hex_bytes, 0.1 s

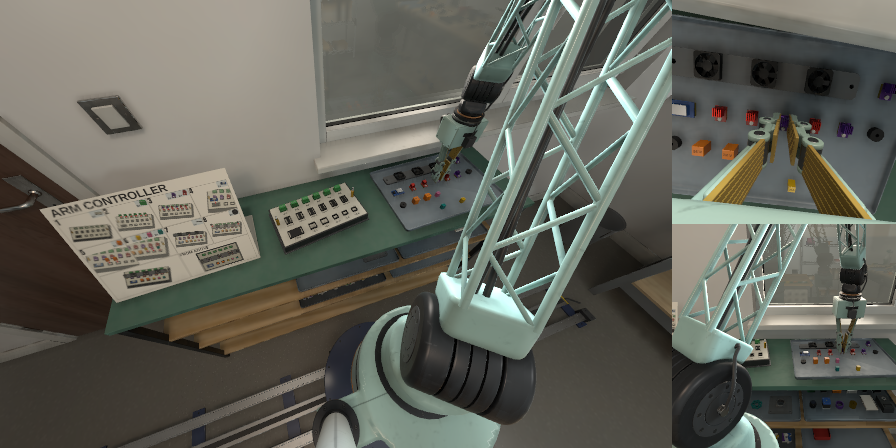R 417 630 689, 0 100 0, 94 0 35, 13. Base. Camera 1495, 0 82 58, 100 0 0

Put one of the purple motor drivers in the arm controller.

80979B6C8800800800F5E800800800
